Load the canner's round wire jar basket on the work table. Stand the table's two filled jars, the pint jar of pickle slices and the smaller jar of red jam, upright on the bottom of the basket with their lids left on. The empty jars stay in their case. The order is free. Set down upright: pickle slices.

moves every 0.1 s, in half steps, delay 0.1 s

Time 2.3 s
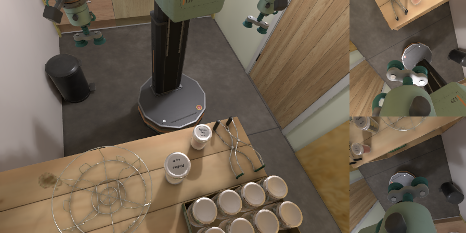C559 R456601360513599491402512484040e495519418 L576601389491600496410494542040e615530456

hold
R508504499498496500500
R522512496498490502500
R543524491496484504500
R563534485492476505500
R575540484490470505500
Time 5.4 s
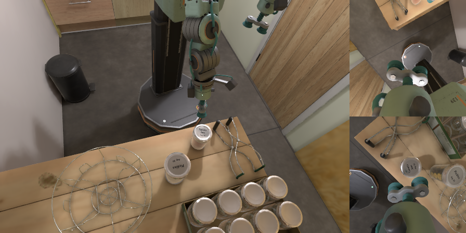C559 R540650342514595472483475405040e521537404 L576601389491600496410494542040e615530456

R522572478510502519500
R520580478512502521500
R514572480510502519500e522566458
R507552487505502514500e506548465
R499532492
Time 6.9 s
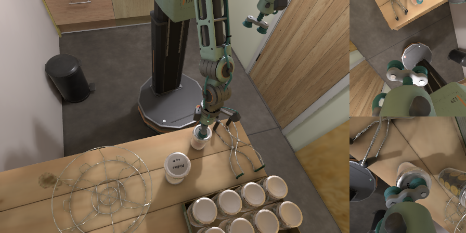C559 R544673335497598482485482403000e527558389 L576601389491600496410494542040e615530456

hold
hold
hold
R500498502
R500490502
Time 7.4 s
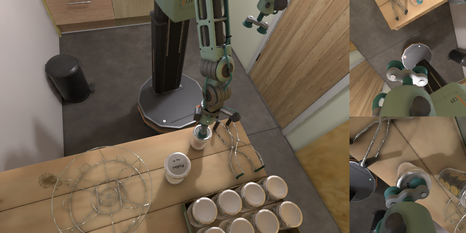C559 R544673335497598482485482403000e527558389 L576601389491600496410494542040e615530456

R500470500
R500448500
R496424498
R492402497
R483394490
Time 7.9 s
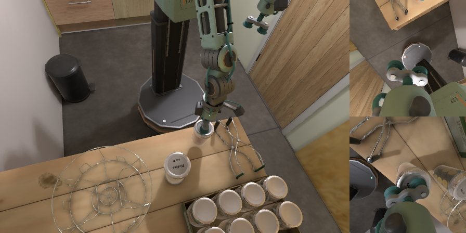C559 R544661334497598482485482403000e525551392 L576601389491600496410493542040e615530456

R474396483e471446533
R459406472e466458522
R442422460e458470506
R426446449e457484488
R418470442e457498474
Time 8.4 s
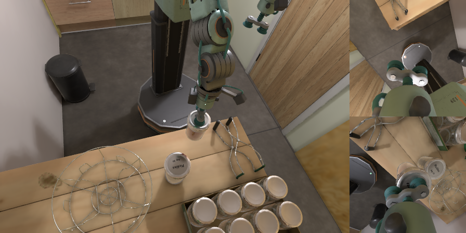C559 R533637327497598482485482403000e515538399 L576601389491600496410493542040e615531456

R415488440e456508466
R415494440e456516462
R413496441500500500500e458520462
R414496443
R414496443
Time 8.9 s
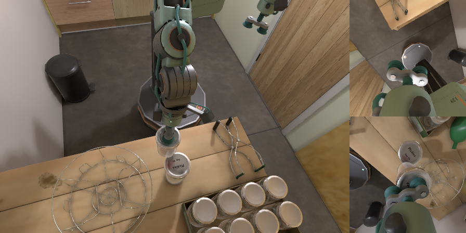C559 R509635310497599483485483403000e503541389 L576601389491600496410493542040e615531456

R413496441
R415496440
R415496440
R418504442
R418518444
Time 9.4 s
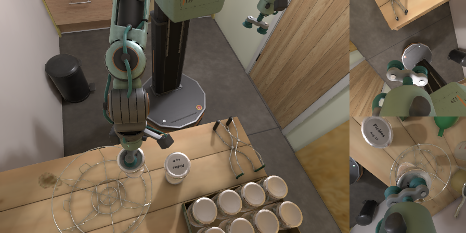C559 R485635293497598483485483403000e489550379 L576601389491600496410494542040e615531456

R428540449
R441562458
R459576470
R476578482
R491564493
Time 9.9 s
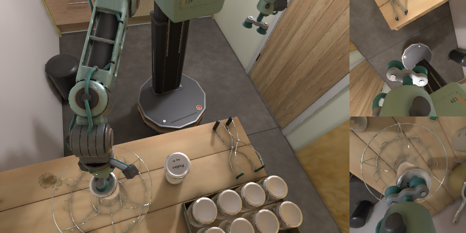C559 R468651282497598483485482403000e477569368 L576601389491600496410494542040e615530456

R500542500
R502520502
R502506502
hold
hold
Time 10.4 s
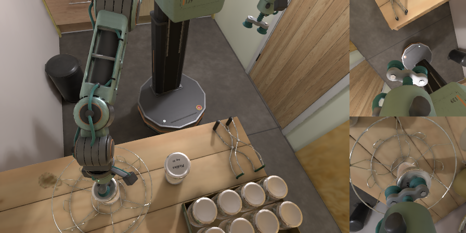C559 R467660281497598482485482403000e476577365 L576601389491600496410494542040e615530456

hold
hold
R500494502
hold
R500494502
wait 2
R500496500
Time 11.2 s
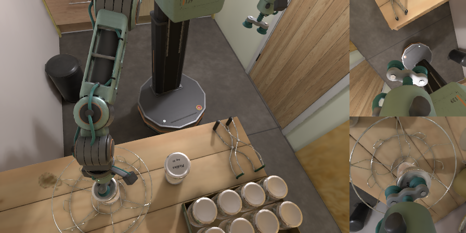C559 R467660282497598482485482403000e476576366 L576601389491600496410494542040e615531456

R494506499
R485518495498500498500
R483532494
R487540495
R494534499
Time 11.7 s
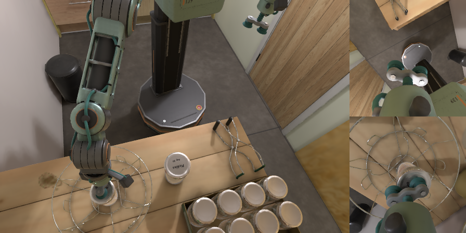C559 R465666281498598482485482403000e474581365 L576601389491600496410494542040e615531456

R498520500
R502512502
R502506502
R500504502
hold
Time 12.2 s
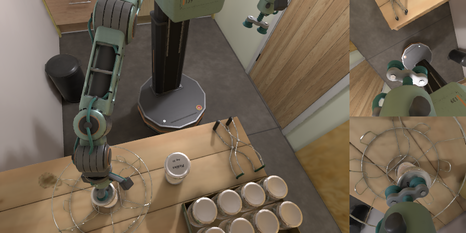C559 R464671280497598481485481403000e474586364 L576601389491600496410494542040e615530456

hold
R500506498502500500530
hold
R500506500
hold
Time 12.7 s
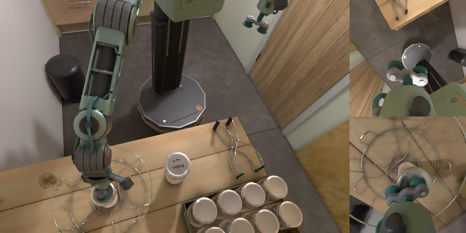C559 R464671280497598481485481403040e474586363 L576601390491600496410494542040e615531456

hold
R500496504
R501486510
R501474512
R503460512498500498500
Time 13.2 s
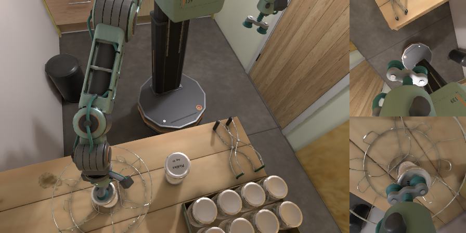C559 R464669282497598482485481403040e474584364 L576601389491600496410494542040e615531456

R514440517496500496500e516436516
R531426525494500497500e525418524
R554432533494500497500
R572446537493500495500
R582462536493500495500
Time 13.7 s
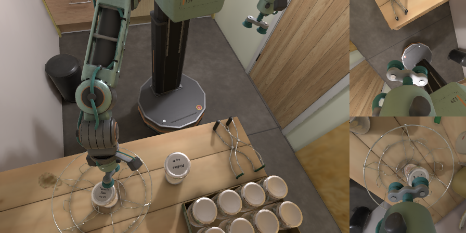C559 R473653288501597476484477404040e479565369 L576601389491600496410494542040e615530456

R588474535496500496500
R590482537496498496500
R590486537493498495500
R591490539493500495500e547470529
R591492539493500495500e549474529
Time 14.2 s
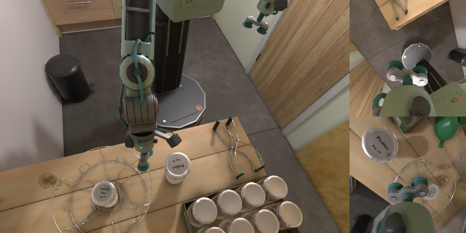C559 R498647298505595470484471406040e490551378 L576601389491600496410494542040e615530456

R586492537493500495500e545476527
R580494534493500495500
R559496526
R538498516498498498500
R519500508
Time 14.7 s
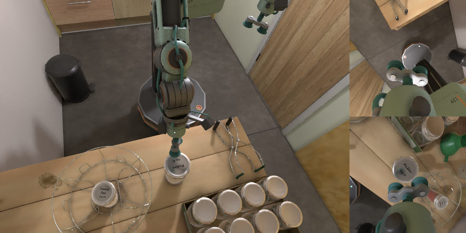C559 R518646306509593465483467407040e502545385 L576601389491600496410493542040e615530456

hold
hold
hold
hold
hold
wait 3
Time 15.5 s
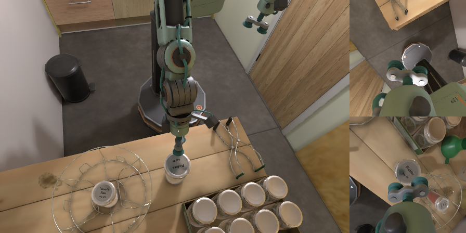C559 R519646307509593465483467407040e503545385 L576601389491600496410494542040e615530456

R501516492504502504500
R502534482511502507500
R505556469517502510500
R506574465522502514500
R505568473519500512500
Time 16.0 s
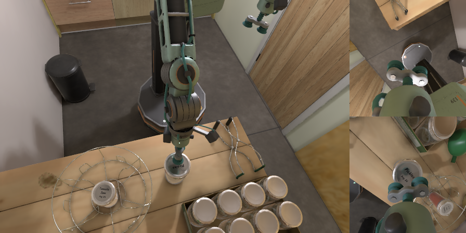C559 R520655302503597475484475404040e505553380 L576601390491600496410494542040e615530456

R503550486513500509500
R499530492
R497520494500500502500
R497516494
R499516494
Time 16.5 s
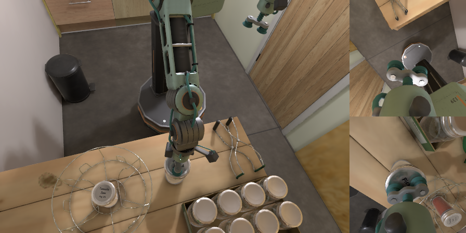C559 R520666299497599483485483403040e507568373 L576601390491600496410494542040e615530456

R500512496
hold
hold
R500502500500500500460
hold
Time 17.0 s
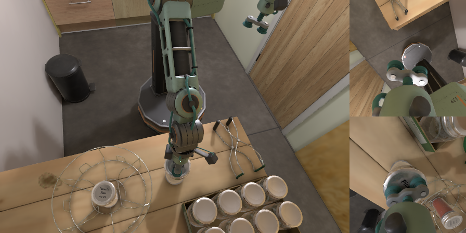C559 R520668298497598483485482403040e507570372 L576601389491600496410494542040e615530456

R500504500
hold
hold
hold
R500502500
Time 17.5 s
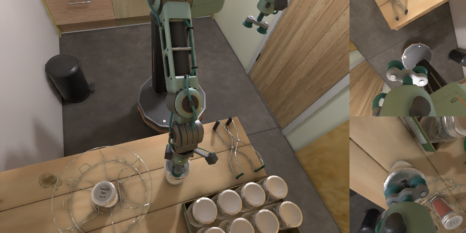C559 R520668298497598483485483403000e507570372 L576601389491600496410494542040e615530456

R500496500
R500486500
R500468498
R500448498
R496424502
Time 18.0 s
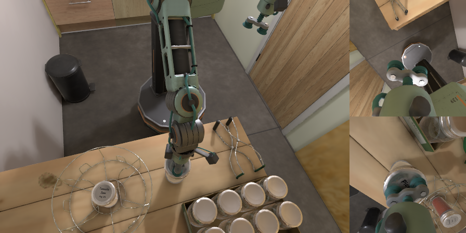C559 R520664298498599485485484402000e507569372 L576602389491600496410493542040e615530456

R492408503
R484398502
R474398501
R460408500e483448526
R450424501
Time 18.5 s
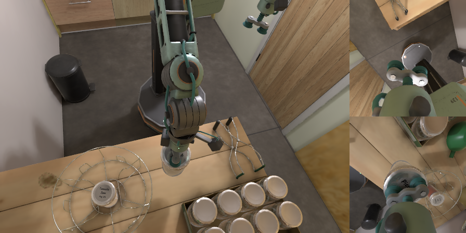C559 R516641298497599484486484402000e503555378 L576601389491600496410493542040e615530456

R440440502
R430454501
R416472503
R404484504
R398490503498502500500
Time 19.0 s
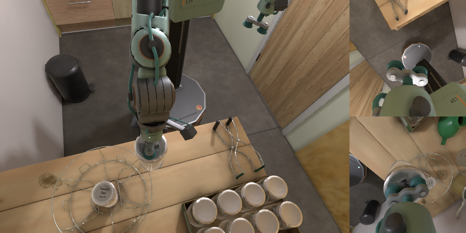C559 R497630299498599484486484402000e494546382 L576601389491600496410493542040e615530456

R398492503
R402494504
R408496506
R422498504
R436506503
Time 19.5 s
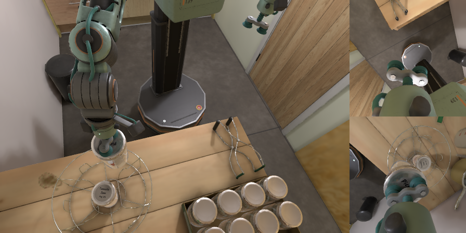C559 R470630300498599484485484402000e481544382 L576601389491600496410493542040e615531456

R448522501e483512490
R458538500
R470556499
R478570500
R486568501
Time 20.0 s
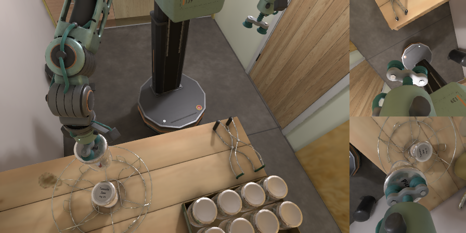C559 R458642300498599484485484402000e474549379 L576601389491600496410494542040e615530456

R492558503
R498540502
R500522502
R500506500
hold
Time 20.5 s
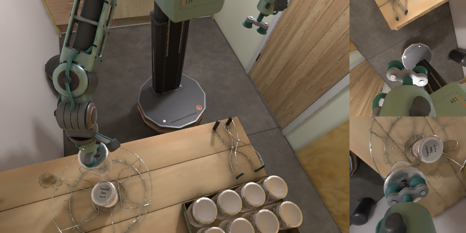C559 R456655300498599484485484402000e473557374 L576601389491600496410494542040e615530456

R500496500
hold
R502496502
R502506502
R502518502494500501500
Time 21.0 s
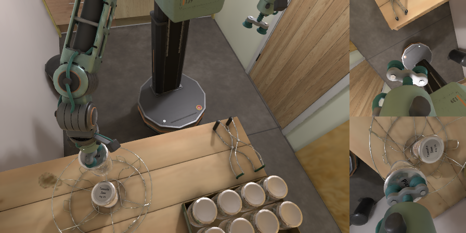C559 R456655300498599484485484402000e473557374 L576601389491600496410494542040e615530456

R500532502
R500538500
R500530500496500502500
R500518500
R502512502
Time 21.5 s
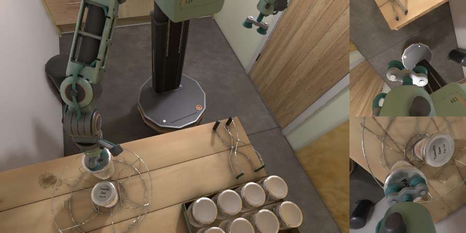C559 R456665300497598483485482403000e473562371 L576602389491600496410494542040e615530456

R502508502
R500508502
R498508498
hold
hold
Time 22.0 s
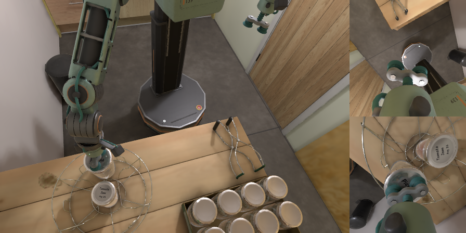C559 R457666301497599484485483403000e473564370 L576601390491600496410494542040e615530456

hold
R498510498494500501530
hold
hold
hold
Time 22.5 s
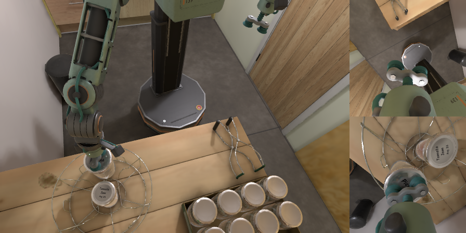C559 R457666301497599483485483403040e473564370 L576601390491599496410494542040e615530456

R498506500
hold
hold
R498496504
R499488508
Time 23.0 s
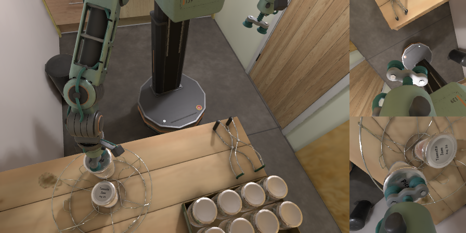C559 R457666300497598481485481403040e473564370 L576601389491600496410494542040e615530456

R501480510
R501470510e509476511
R501452514496500500500
R504432518492500501500
R504416522488500501500
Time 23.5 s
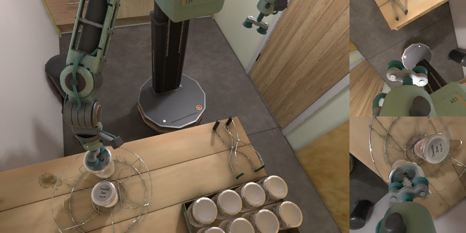C559 R457657303496598479485479403040e475557374 L576601389491600496410493542040e615530456

R503410526486500501500
R504414534488500501500
R504424538490502501500
R503444530492500501500e517454545
R502466522494500503500e515472529
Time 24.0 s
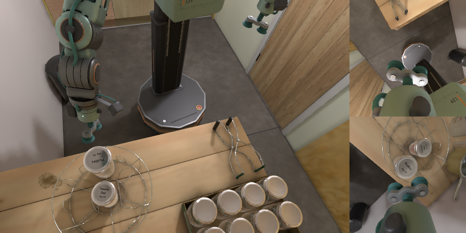C559 R458635311495595468485467407040e477537388 L576601389491600496410494542040e615530456

R503486510e508486515
R500496502e502496504
hold
hold
hold
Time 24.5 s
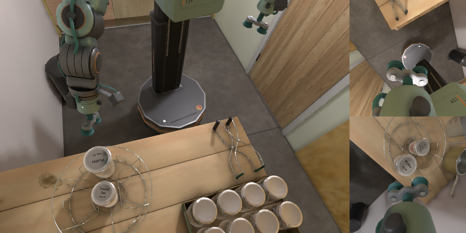C559 R458632313494594466486466407040e479534392 L576601389491600496410494542040e615530456

hold
hold
hold
hold
hold
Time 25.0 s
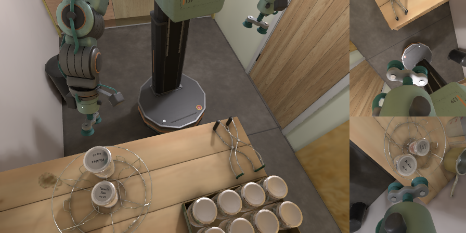C559 R458632313494594466486466407040e479534392 L576601389491600496410494542040e615530456

hold
hold
hold
hold
hold
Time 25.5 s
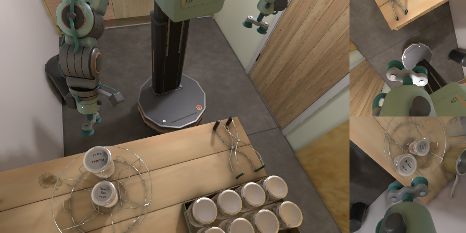C559 R458632313494594466486466407040e479534392 L576601389491600496410494542040e615530456

done
